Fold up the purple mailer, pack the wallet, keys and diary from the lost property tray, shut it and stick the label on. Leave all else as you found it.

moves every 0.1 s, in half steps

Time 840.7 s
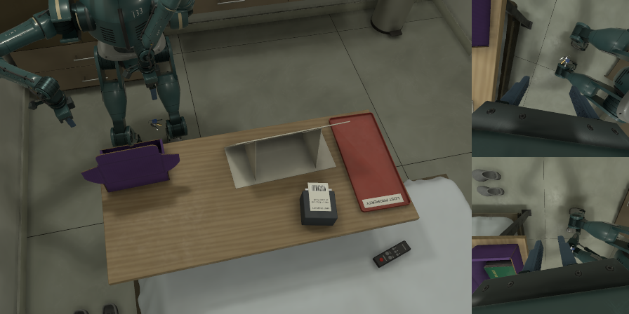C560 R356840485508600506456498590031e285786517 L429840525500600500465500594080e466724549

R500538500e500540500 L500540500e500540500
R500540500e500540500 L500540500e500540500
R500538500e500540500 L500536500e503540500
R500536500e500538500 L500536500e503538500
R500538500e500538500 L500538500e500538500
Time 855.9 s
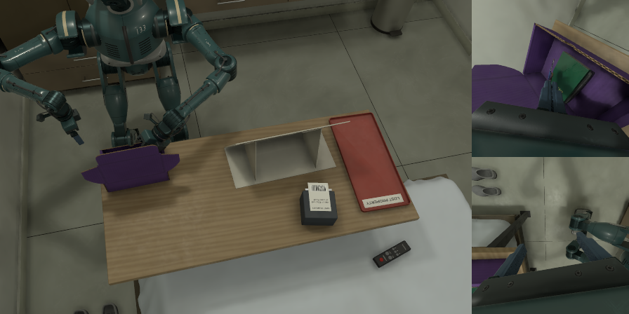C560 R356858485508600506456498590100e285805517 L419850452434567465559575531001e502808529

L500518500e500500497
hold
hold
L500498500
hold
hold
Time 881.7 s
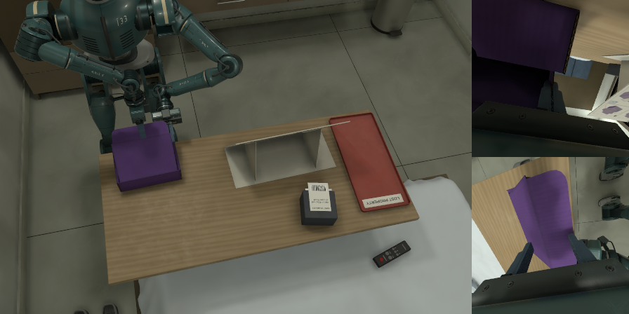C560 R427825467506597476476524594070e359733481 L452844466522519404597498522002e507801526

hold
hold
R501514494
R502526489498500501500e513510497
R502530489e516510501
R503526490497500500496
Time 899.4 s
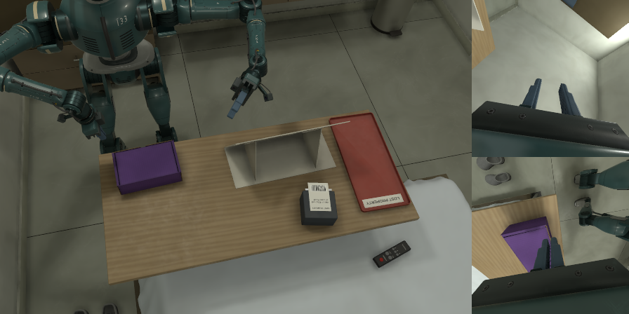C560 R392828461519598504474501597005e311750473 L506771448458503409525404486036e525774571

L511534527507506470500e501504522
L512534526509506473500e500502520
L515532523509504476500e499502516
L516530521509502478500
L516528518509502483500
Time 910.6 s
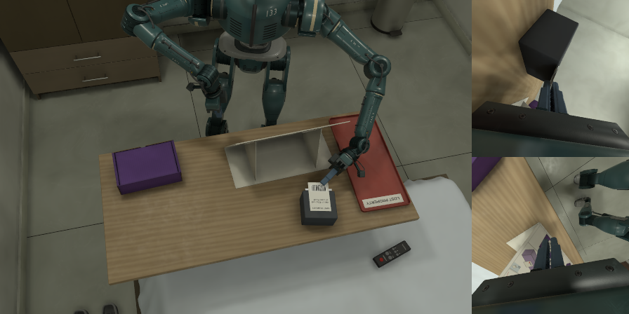C560 R497827488520598497510501600005e426750527 L593851428429520432499404473002e647800526

hold
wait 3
L498512501
hold
L498514501
hold
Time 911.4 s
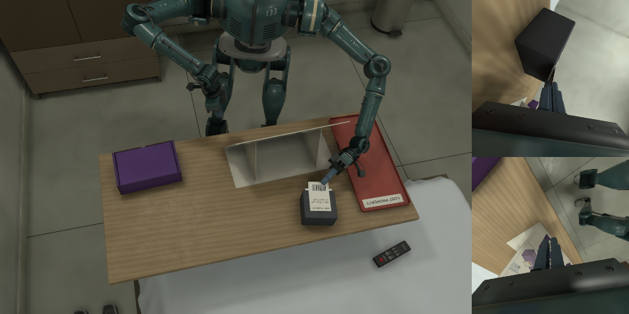C560 R497827488520598497510501600005e426750527 L593850428429518432500403474000e647800526

hold
L499502498
L499490498
L500476497
L502464496
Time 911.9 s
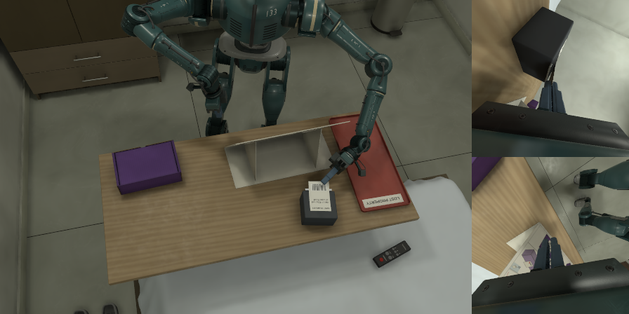C560 R497828488520598497510501600005e426750527 L593848427429520432499404473000e648798526

L506456501e515470506
L512448503e518462511
L525444506499500498500
L539446508498502494500
L560450509497502487500
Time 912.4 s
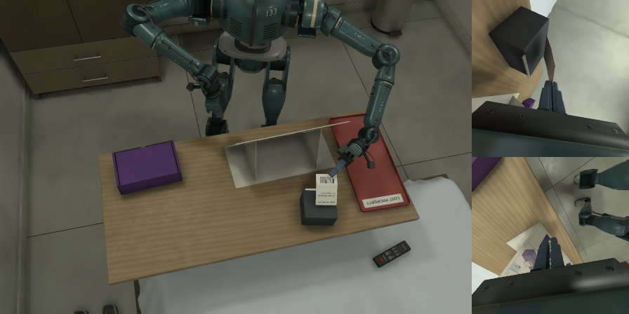C560 R497827488520598497510501600005e426750527 L598834428430521432497404473000e653788530

L574450511496502485500
L574446514496502485500
L567442515496502485500
L551428514497502490500
L538416516
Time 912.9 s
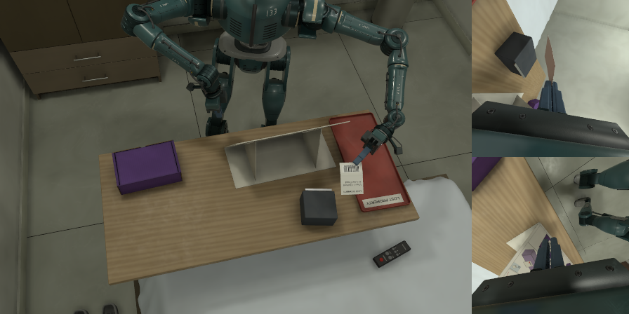C560 R497828488520598497510501600005e426750527 L617818432432528433484404476000e659779540

L522404519500500497500
L510396520
L500398523
L490408530
L475426539
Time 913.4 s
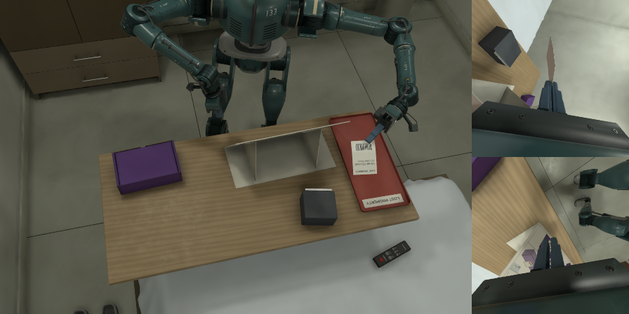C560 R497828488520598497510501600005e426750527 L619791439433530432482405476000e662775550

L464446545
L473470531
hold
hold
hold
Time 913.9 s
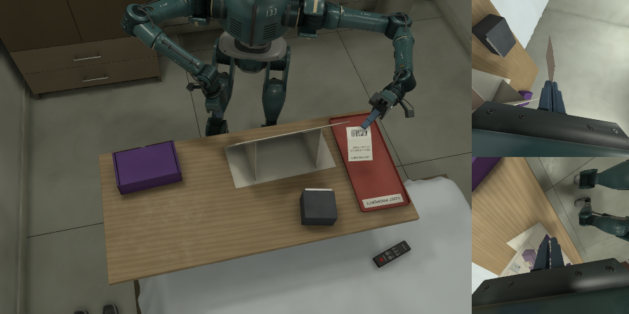C560 R497828488520598497510501600005e426750527 L614784445432530432482405476000e663775555

hold
B500499500
B501496501
B501493502
B501491503
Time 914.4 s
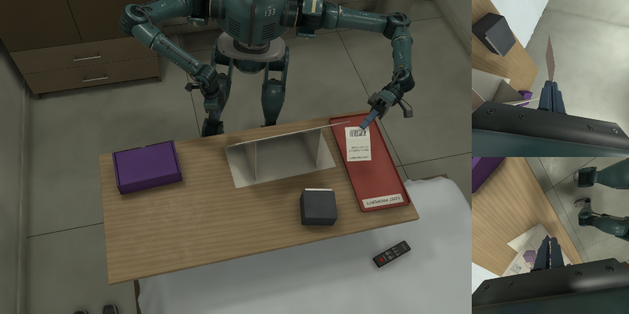C560 R496828488520598498509501600005e425750526 L612784445433530432483405476000e662775556

B502489503
B502486503
B502483504
B503480505
B504478506
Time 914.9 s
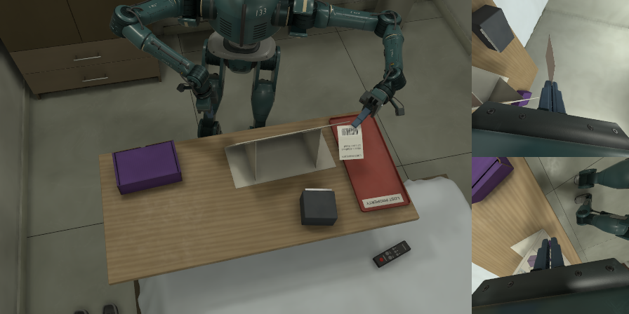C560 R488827487520598498508501600005e417749525 L605784446434529431483405476000e653775557

B504476506
L500500500 B504475507
B504473507
B504470508
B504468508
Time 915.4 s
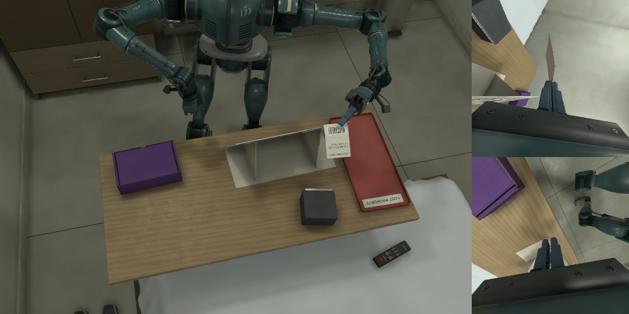C560 R475828485520598498505501600005e404750521 L594784448436529429484405475000e639775560

B505467509
B506466509
B506465509
B505464509
B505463510
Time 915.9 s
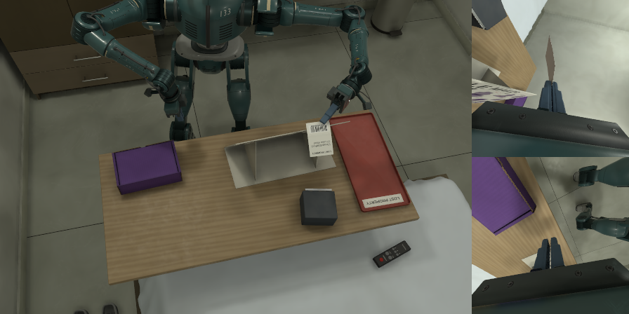C560 R459828483520598499501501600005e387750516 L579784450438529427485405475000e621775563

B506462510
B506461510
B506461510
B506461510
B506461510
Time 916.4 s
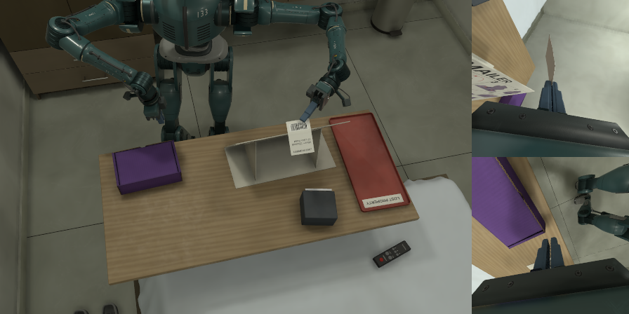C560 R442827479520598500497501600005e368750510 L562784451441529425486405474000e600775566

B506462511
B506462510
B506462510
B506463510
B505464510
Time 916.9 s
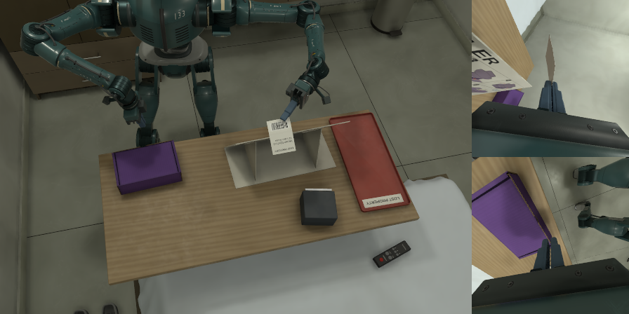C560 R425828475520598501493501600005e350750503 L546784451444530422487405473000e579775568

B505465509
B505467508
B505468508
B505469508
B505471508
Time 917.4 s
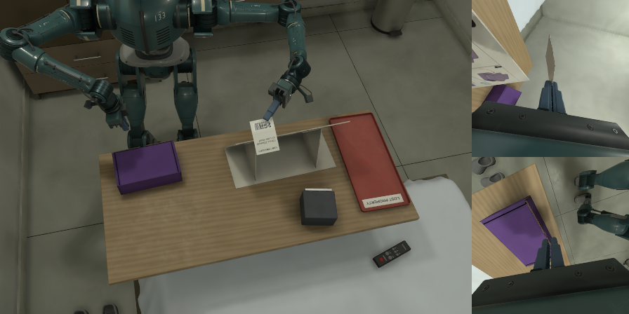C560 R410828471520598501490501600005e334750496 L533784451447529421487405473000e561775569

B504473507
B503475506
B503477506
B503479506
B503482505
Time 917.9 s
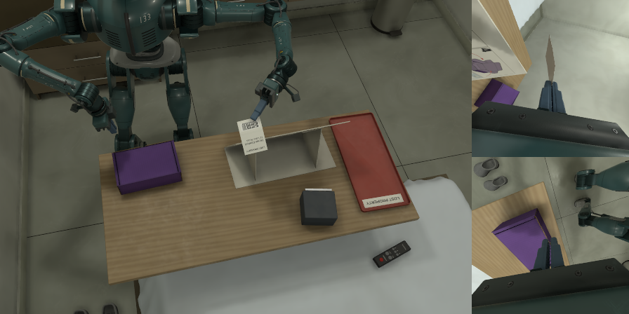C560 R400828468520598502488501599005e323750491 L523784451449530419488405473000e548775570

B503484504
B502487503
B501489503
B501492502
B501494502
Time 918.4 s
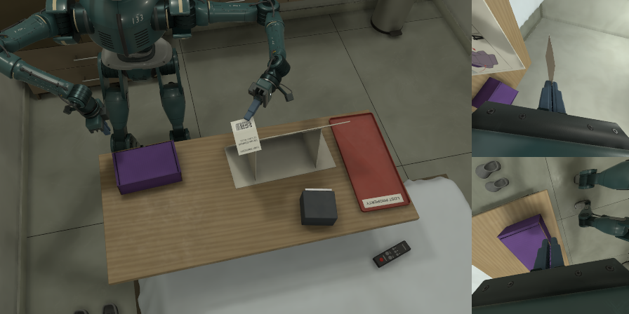C560 R395827466520598502487501599005e317750488 L518784451449530419488405473000e541775570

hold
hold
hold
hold
hold
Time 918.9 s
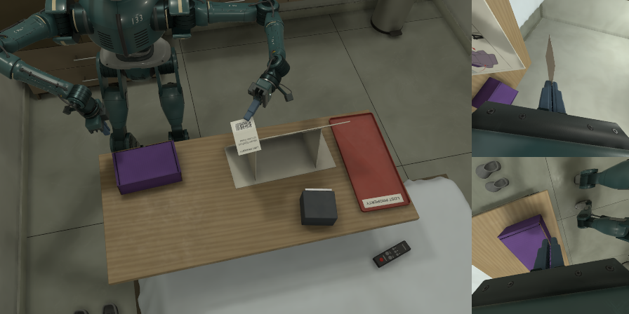C560 R395828466520598502487501599005e317750488 L518784451450530419488405472000e541775570

L452506489497498502500
L403512481496498505500
L383514479496498505500
L389512479495498506500
L408510482496498505500
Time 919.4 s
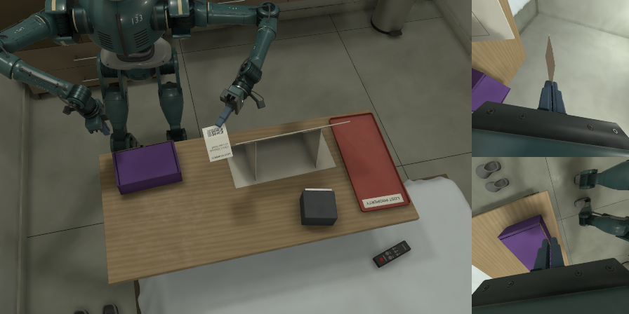C560 R395828466520598502487501599005e317750488 L492787446450524417493403476000e541775564

L429508486498498504500
L439506489498500504500
Re500500500 L442506489498500504500e497486467
L450504490497498502500
L457502493
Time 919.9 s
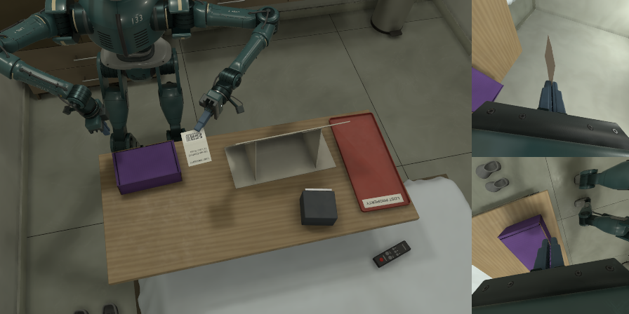C560 R395828466520598502487501599005e317749488 L477788442450521416496402478000e540772555

L460506493500500503500
L460506493
L458506492498498504500
L437508487
L409512484496498505500
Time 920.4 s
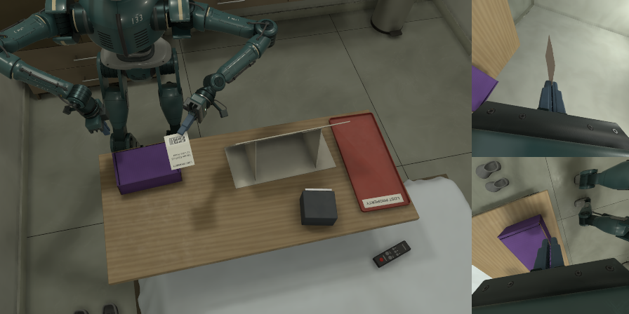C560 R395827466520598502487501599005e317749488 L462790440450518415499402480000e538778545

L397518483495498506500e462590424
R499500498500500500495 L401526492495496506500e449612433
R508502481500498500500 L416536506496496505500e446614456
R518504454500494500500 L431544515498498504500e437628483
R522506440500492500500 L441554522e420650513
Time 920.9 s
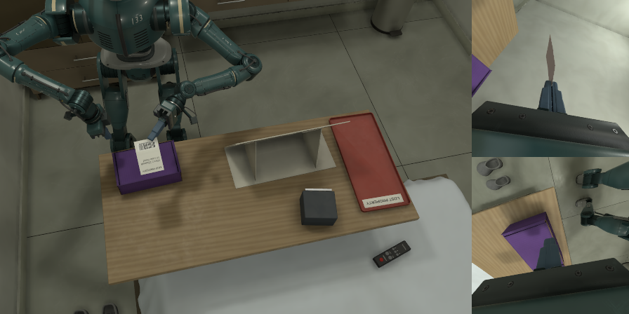C560 R397828459520598503484501599000e319751486 L438799440451513414504402483000e524808531

R522506440500494500500 L454564532e404658546
R522506443500494500500 L462568542e390650574
R524504436500492500500 L463578551e372636603
R527506429500492500500 L465590557500498500500e365610626
R528508428500492500500 L465594559e378574633
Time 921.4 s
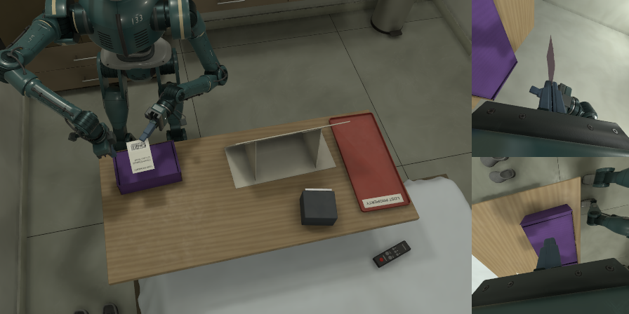C560 R404830441519598505477500597000e332757480 L427820453452513413504402483000e493846553

R526506432500492500500 L465592557e405538620
R516504458 L476584538e440514589
R506502485 L488572517e466504554
L496542505e484500525
Le495500506
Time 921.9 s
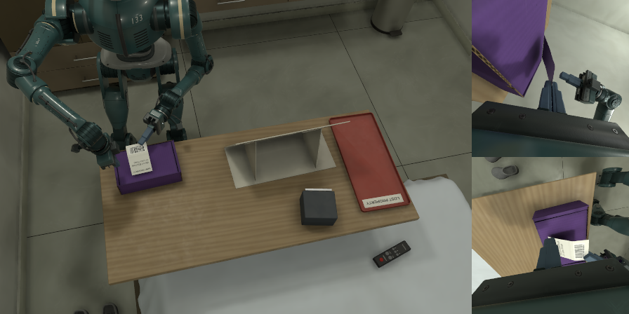C560 R407831434519598505474500597000e340761478 L423837460452512413504401484000e477851574

L500502500
hold
hold
hold
hold
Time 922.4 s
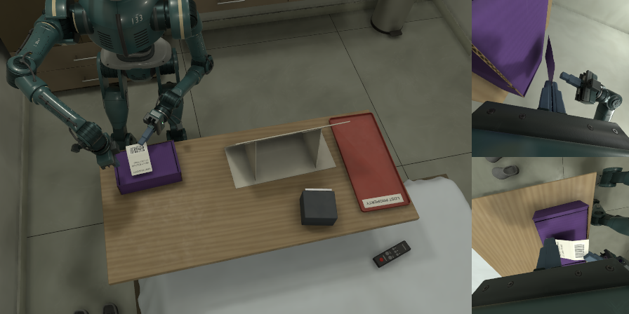C560 R407831434519598505474500597000e340761478 L423837460452512413504401484000e477851574

L499498498
hold
hold
hold
R518512501 L503508498
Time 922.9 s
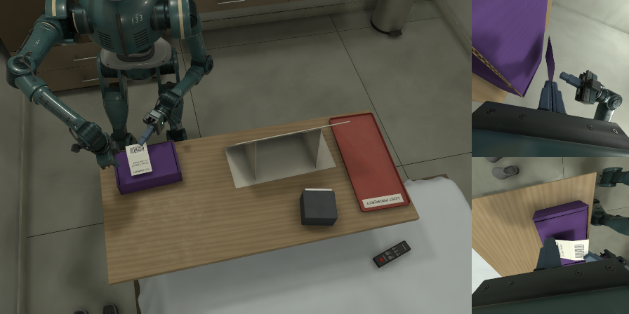C560 R407831434519598505474500597000e340761478 L422837460452512413504401484000e477851574

R536524505 L506518495
R543528507 L506524495e499500506
R543528507 L503524500e493500510
R543528507 L500526503e496500511
R543530507 L500528503e497500510
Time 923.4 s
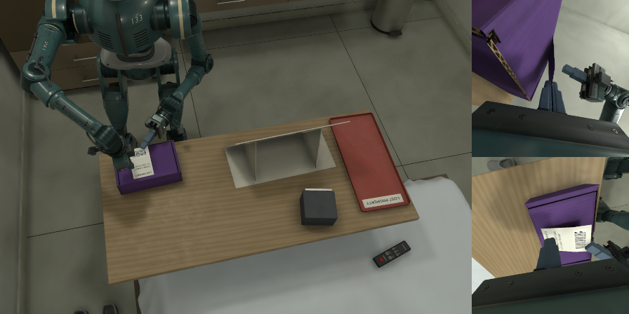C560 R420839436519598505474500597000e350766476 L423843459452512413504401484000e477851575

R541530504 L500526503e497498510
R536530505500498500500 L500524503e499498508
R525528503 L500516503e501500504
R512526503 Le501500502
R504524502
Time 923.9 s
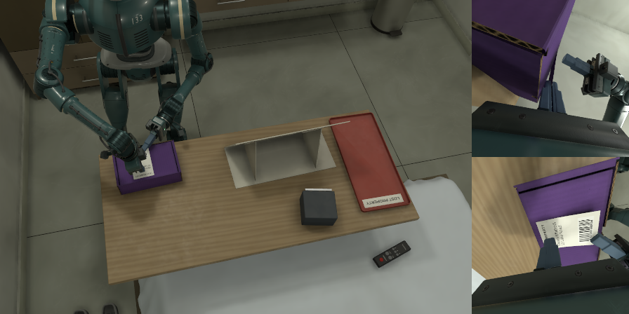C560 R427846437519598505473500596000e358771476 L423848460452512413504401484000e476851577

R500524500
R500526500
R500524500
R500514500
hold
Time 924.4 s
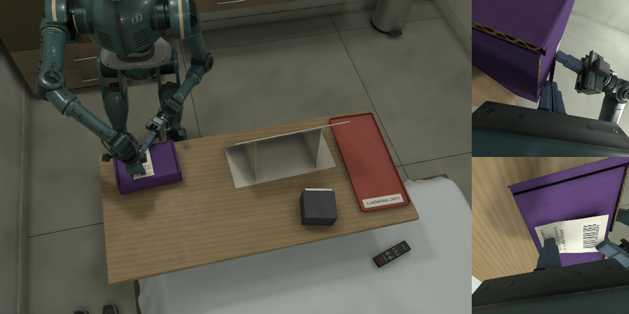C560 R427851437519598505473500596000e359775476 L423848460452512413504401484000e476851577

R499506498
hold
L500500500500500500512
R499508498 L500498500
L500496500
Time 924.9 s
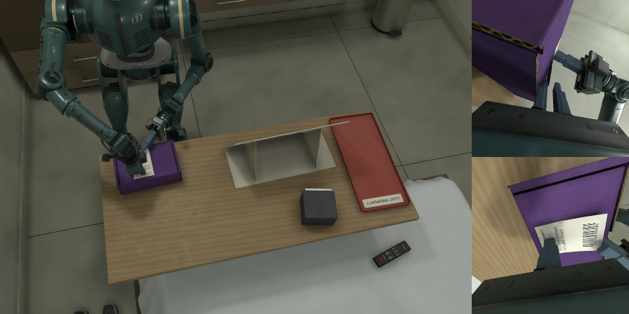C560 R427851437519598505473500596000e359775476 L423847460452512413504401484012e476851577

L500496500e485502504
L501494504e480502510
L504496522e483498531
L508498544
L508498554
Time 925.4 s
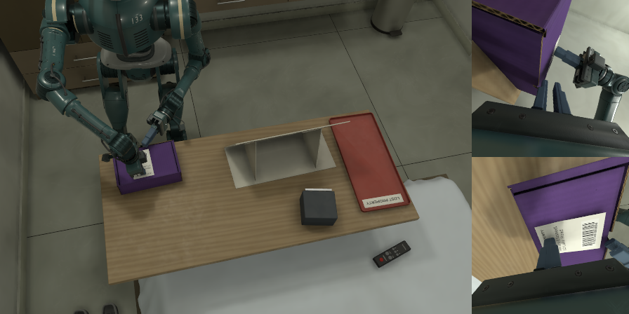C560 R427851437519598505473500596000e359775476 L424846467452512413504401484012e473850583

L509500551503500500495
L506512538507500502500
L504524525512500503500
L501532512516500505500
L500536500519502505500
